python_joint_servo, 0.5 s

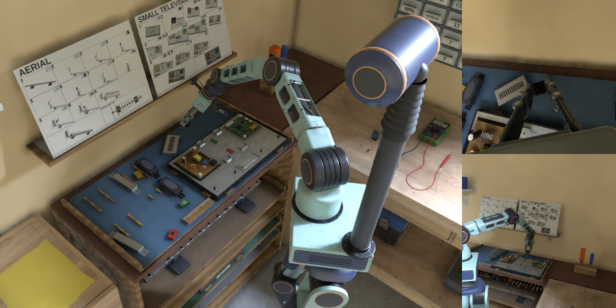R joints 68 71 26 61 4 30 -56, 547 -552 93, 54 -9 -83, -19 -98 -2, 29. Torso joints 440. Base. Camera 173 936 1299, 9 -73 -68, -99 -14 1
arm.servo_j([1.186, 1.235, 0.451, 1.057, 0.076, 0.521, -0.969])
arm.gripper.move(0.029)
torso.move(0.440)
base.move(0.000, 0.000, 0.000)

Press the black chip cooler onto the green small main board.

arm.servo_j([0.943, 1.068, 0.016, 1.208, 0.167, 0.520, -0.249])
arm.gripper.move(0.000)
